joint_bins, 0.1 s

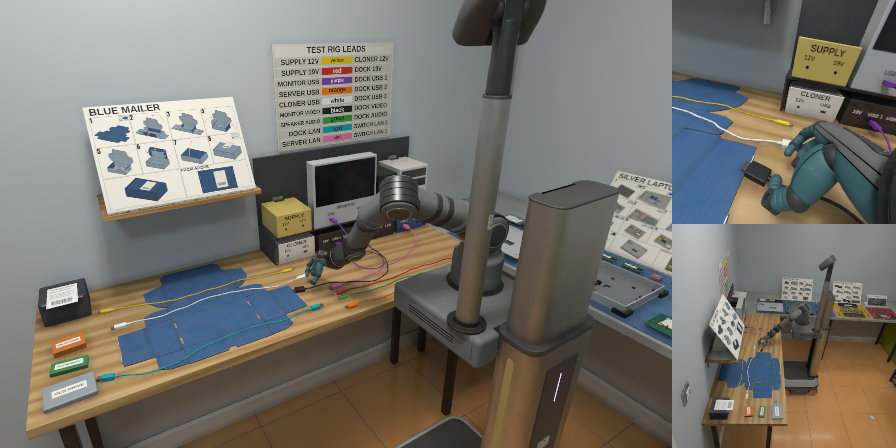R joints -82 60 -47 115 -14 -27 110, 463 303 33, 14 55 -82, 97 -24 0, 18, tips 14 18 90, 14 61 92, 5 37 62. Torso joints 578. Base. Camera -619 847 753, 79 -47 -40, -52 -86 -1

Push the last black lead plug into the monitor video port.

129 129 128 127 129 128 128 55 128 128 128 128 128 128 128 128 128 128 128 128 128
